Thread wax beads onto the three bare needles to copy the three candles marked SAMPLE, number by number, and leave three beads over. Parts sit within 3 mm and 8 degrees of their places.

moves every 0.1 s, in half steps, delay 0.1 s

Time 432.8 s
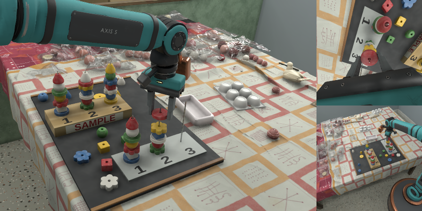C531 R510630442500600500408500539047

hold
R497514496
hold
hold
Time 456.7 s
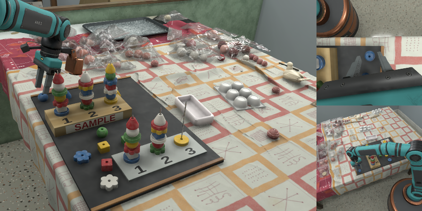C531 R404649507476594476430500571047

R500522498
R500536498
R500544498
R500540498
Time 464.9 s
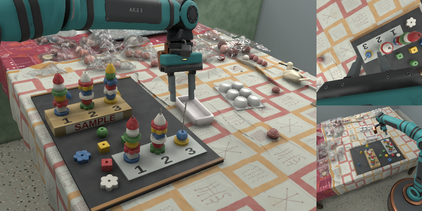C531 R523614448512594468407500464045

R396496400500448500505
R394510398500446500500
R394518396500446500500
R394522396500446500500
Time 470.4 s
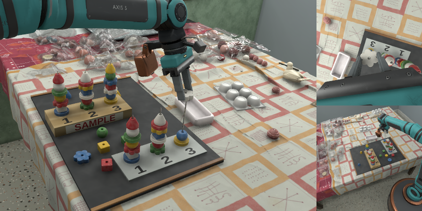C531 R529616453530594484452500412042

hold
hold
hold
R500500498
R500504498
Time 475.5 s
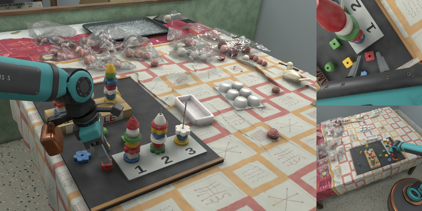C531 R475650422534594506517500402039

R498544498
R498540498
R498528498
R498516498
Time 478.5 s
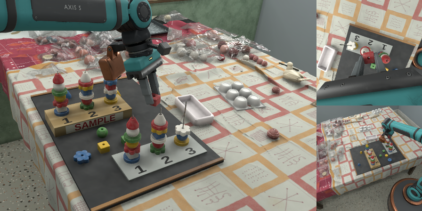C531 R508613441529594482448500415029

R584498548500554500500
R584500548500554500500
R579500545500550500500
R573502542500546498500
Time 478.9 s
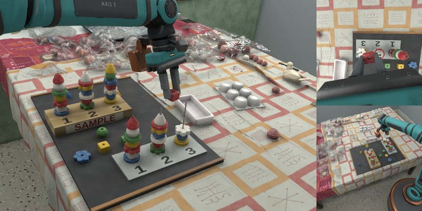C531 R521613449522594475425500433029

R555508530500536498500
R537516521500524498500
R520514509500514500500
hold
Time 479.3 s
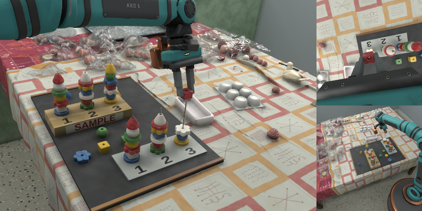C531 R529615453518594471416500447029

hold
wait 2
R500500500
R500504500
R500512500
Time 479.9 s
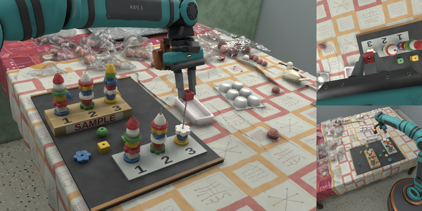C531 R529616454518594471415500447029

R500518498
R500530498
R497544496
R498568498
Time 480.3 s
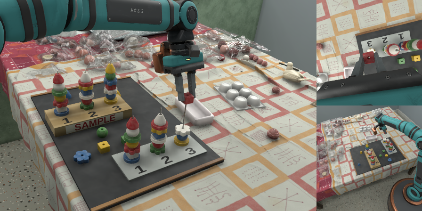C531 R529620454518594471415499448029

R500592498
R500602498
R500598498
R500578498
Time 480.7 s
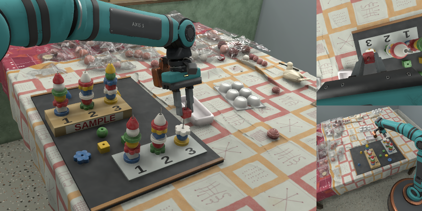C531 R529635454517594470415499448029

R500554498502500500510
R498530498
hold
hold
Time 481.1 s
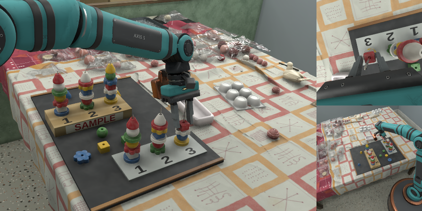C531 R529642454518594471415500448039

hold
hold
R500476498
R500450498
R497410496
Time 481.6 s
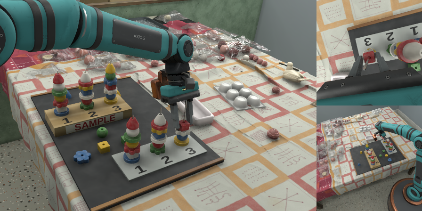C531 R529640454518594471415500448039

R491378495502502500500
R478358491502506500500
R459360484504512501503
R425396473509522505500
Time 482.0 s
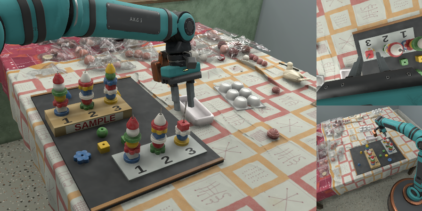C531 R527621453517594472414500450040

R391438460513530506505
R363476451517538508500
R353496447519542507500
R349506448519544507500
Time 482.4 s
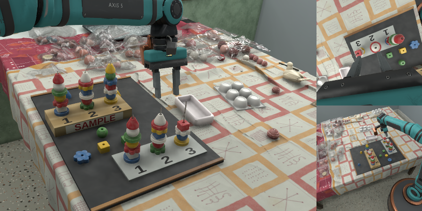C531 R508614447509597477406501466045

R349514448519544507504
R351524449519542505500
R355538449521542505500
R366560453519538503500
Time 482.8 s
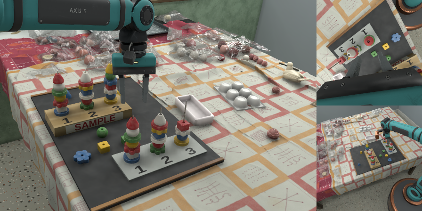C531 R486617439503599486401501488049

R378582457519534503503
R389602462516530502500
R398610465514530500500
R406608467512526500500
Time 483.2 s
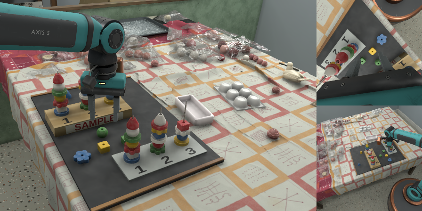C531 R468632434500600494400501506052

R417600470512524500500
R438582477510518501500
R461562484
R480536491
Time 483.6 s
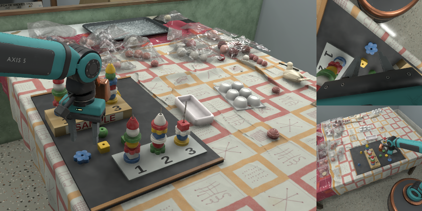C531 R457646430500600500401500517052

R492518497
hold
hold
hold
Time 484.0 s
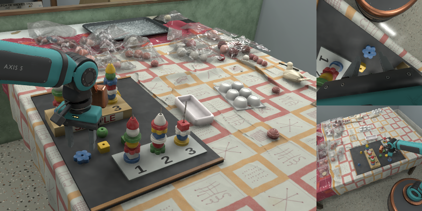C531 R456649429500600500402500518052

hold
R498512498
R498528498500498500500
R498546498
R500554498
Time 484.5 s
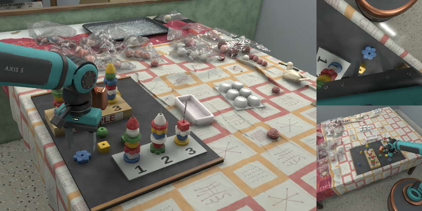C531 R456652429500600500401500517052

R500548498
R498536498
hold
R498508498
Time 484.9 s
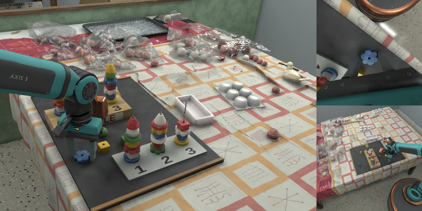C531 R456659429500600500401500517052

hold
R500500500500500500482
hold
hold
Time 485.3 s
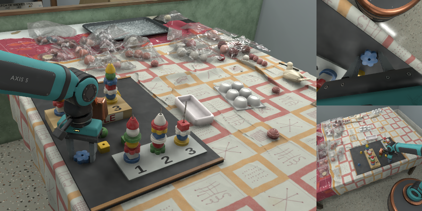C531 R456659430500600500401500517041

hold
hold
R498498498500500500492
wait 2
R500478498
R506454501
R527422508502498498500
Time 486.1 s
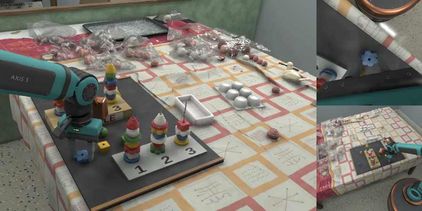C531 R456657430500600500401500517041

R551398515500496498500
R570382522500494500500
R583376526500492500500
R587376530
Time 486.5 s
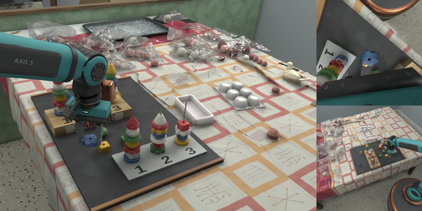C531 R465641433500600500401500514041

R591378529500494500500
R598386532500492500500
R606398533500492498500
R619422539500490498500
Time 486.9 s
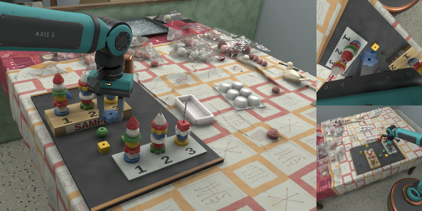C531 R480623438500600501401499510041

R631444541498490498500
R640466546500490500500
R644480547500488500500
R646488547500488500500
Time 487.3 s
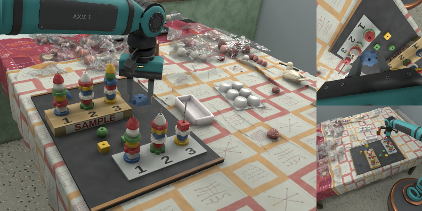C531 R501616445499600500400499505041

R644492545500488498500
R634496543500490498500
R617500537500492498500
R585508526
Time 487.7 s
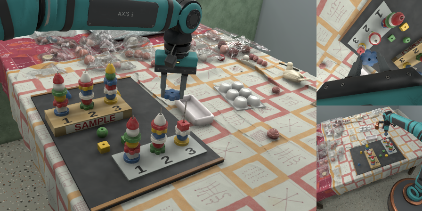C531 R522615452499600500400499499041

R551514515500496498500
R525512504
hold
hold
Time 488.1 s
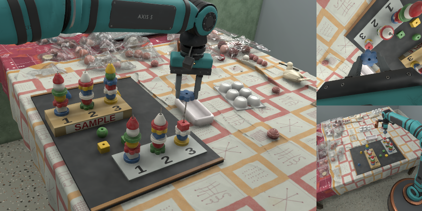C531 R529617454500600500400500497041

hold
hold
R499500496
R499504496
R499512496
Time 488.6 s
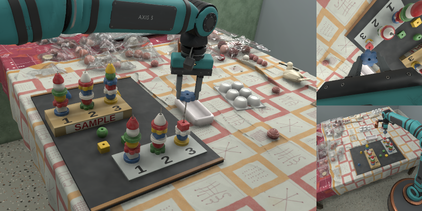C531 R529618454500600500400500497041

R499522496
R499538496
R500556498
R500578498
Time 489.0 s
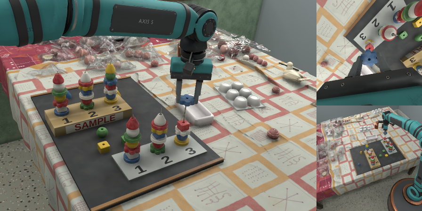C531 R529623454500600500400500497041

R500592498
R500584498
R499564496502500500511
R499538496
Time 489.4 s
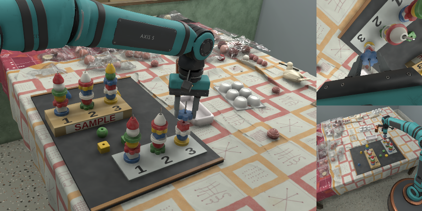C531 R529636454500600500400500497049

hold
hold
hold
hold
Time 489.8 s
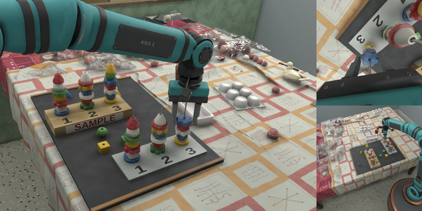C531 R529639454500600500400500497052

R498478498
R498454498
R494418499500502500500
R486388498500504500500
R470374500500510500500
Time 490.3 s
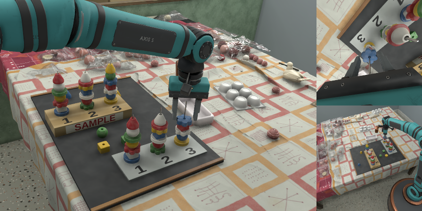C531 R529631454500600500400500498052

R448378502500516500500
R416422504500526500500
R390472506500534500497
R376524506500538500500
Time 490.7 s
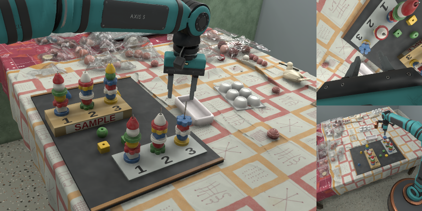C531 R520615454500600500400500507052

R372552507500538502500
R374568507500538502500
R374576507500538502500
R374578507500540500500
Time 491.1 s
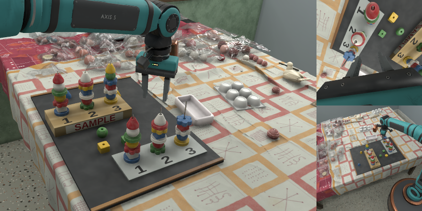C531 R501623456500600500404500528049

R373580505502540500497
R373578505502538500500
R376578506502538500500
R387572505500534502500
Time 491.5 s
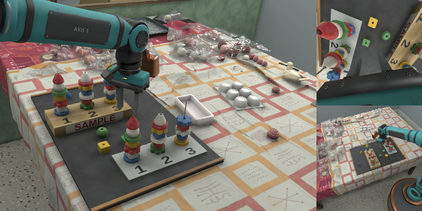C531 R482636457501600500412501547046

R402564504500530502500
R432552502500522502500
R458538500
R480524499
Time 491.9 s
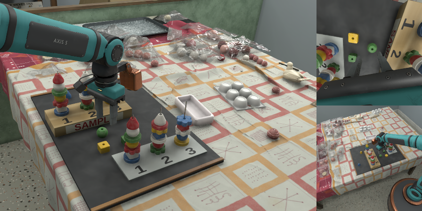C531 R467646458500600500420500560046

hold
hold
hold
R500498498
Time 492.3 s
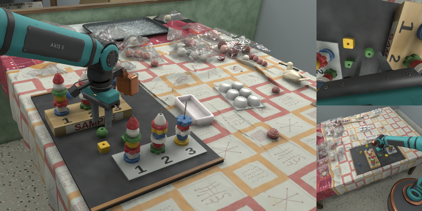C531 R466649458500600500421500562046

hold
R500500498
R500510498
R500524498
R500540498
R500548498
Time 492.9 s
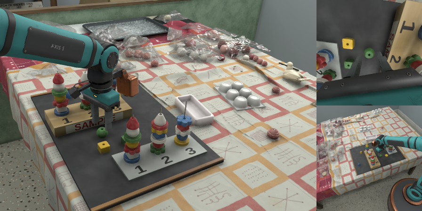C531 R466651458500600500421500562046

R498542498
R498532498
R498518498
hold
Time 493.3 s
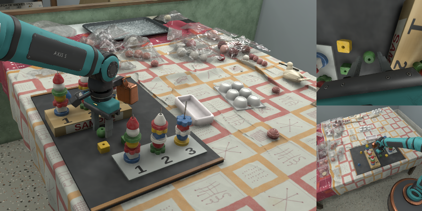C531 R466657458500600500421500562046

hold
R500498498502500500480
hold
hold
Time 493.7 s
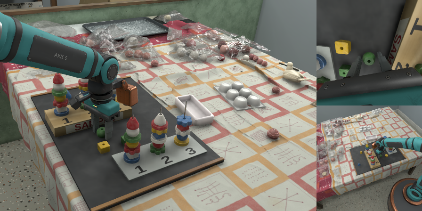C531 R466658458500600500421500562034

hold
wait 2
R500480498
R506460497
R532436495
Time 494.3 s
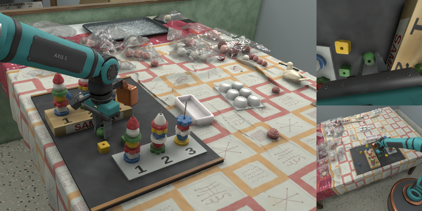C531 R466657458500600500421500562033

R564420493
R592414492
R608414490
R616416489
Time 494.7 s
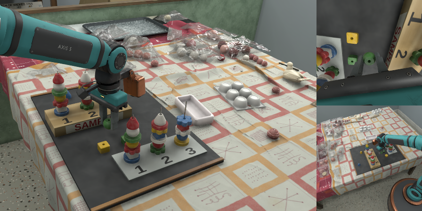C531 R475646458499600501421499562033

R620416488498500498500
R620416490
R620416490
R620418490
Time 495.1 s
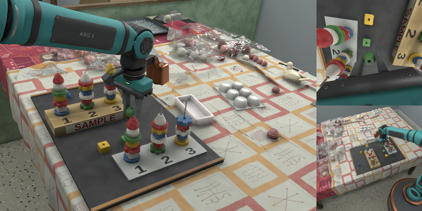C531 R494633456499600500421499562033

R620416488
R620420488
R620424488
R612440490
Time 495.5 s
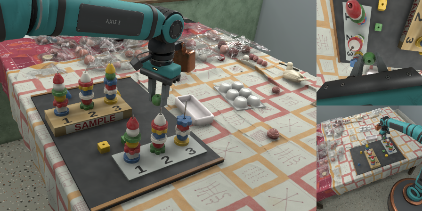C531 R513621455500600500421500562033

R602460491
R572484493
R544502494
R519508495
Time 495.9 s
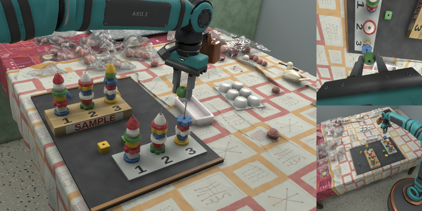C531 R528615454500600500421500562033

hold
hold
hold
hold
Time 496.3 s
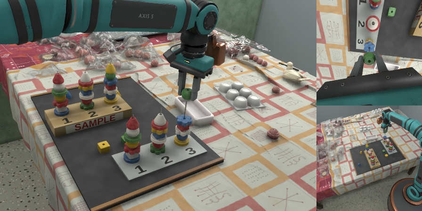C531 R529616454500600500421500562033

R497500496
R497504496
R497512496
R499520496
R500532498
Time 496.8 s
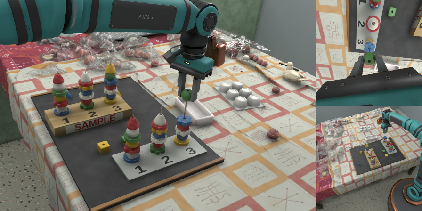C531 R529618454500600500421500562033

R500544498
R498562498
R498574498
R499568496
